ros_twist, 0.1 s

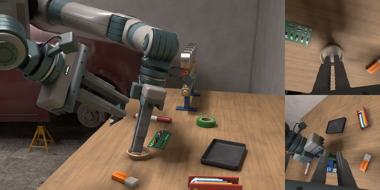R 539 -359 1010, 60 59 -54, -7 -63 -77, 19. L 559 -236 870, -20 -6 -98, 30 -95 0, 9. Camera 664 -984 1202, -12 96 -25, 99 13 1

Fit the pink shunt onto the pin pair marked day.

right_twist: {linear: {x: 0.000, y: 0.000, z: 0.000}, angular: {x: 0.00, y: 0.00, z: 0.00}}
right_gripper: {position: 0.000}
left_twist: {linear: {x: 0.000, y: 0.000, z: 0.000}, angular: {x: 0.00, y: 0.00, z: 0.00}}
left_gripper: {position: 0.010}
